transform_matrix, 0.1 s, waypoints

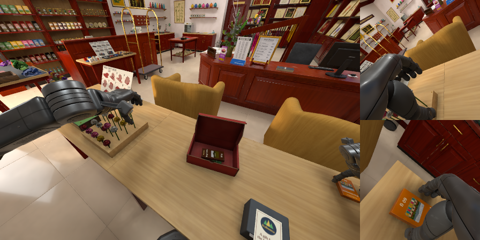R 346 -753 824, 0 0 -100, -46 -89 0, 77, tips 15 4 124, 20 95 127, 4 96 125, -12 99 122, -28 101 104. L 467 187 1127, 37 -7 -93, -91 16 -37, 71, tips 16 -4 125, 21 -89 125, 4 -89 125, -12 -90 122, -27 -92 108. Base. Head 2 38. Camera 96 1 1399, 77 2 -64, 3 -100 0
right matrix: 0.887 -0.462 -0.001 0.346 -0.462 -0.887 0.004 -0.753 -0.003 -0.003 -1.000 0.824; gripper: 0.077; thumb: 0.015 0.004 0.124; index: 0.020 0.095 0.127; middle: 0.004 0.096 0.125; ring: -0.012 0.099 0.122; little: -0.028 0.101 0.104
left matrix: -0.174 -0.914 0.366 0.467 -0.985 0.161 -0.067 0.187 0.003 -0.372 -0.928 1.127; gripper: 0.071; thumb: 0.016 -0.004 0.125; index: 0.021 -0.089 0.125; middle: 0.004 -0.089 0.125; ring: -0.012 -0.090 0.122; little: -0.027 -0.092 0.108
base: 0.000 0.000 0.000
head: 0.030 0.658

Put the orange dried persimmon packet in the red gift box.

right matrix: 0.889 -0.458 0.003 0.346 -0.458 -0.889 0.005 -0.753 0.000 -0.005 -1.000 0.818; gripper: 0.074; thumb: 0.015 0.010 0.124; index: 0.021 0.103 0.125; middle: 0.004 0.091 0.125; ring: -0.012 0.095 0.122; little: -0.028 0.099 0.105
left matrix: -0.172 -0.916 0.363 0.467 -0.985 0.161 -0.061 0.187 -0.002 -0.368 -0.930 1.127; middle: 0.004 -0.090 0.125; little: -0.028 -0.092 0.108
head: 0.038 0.658
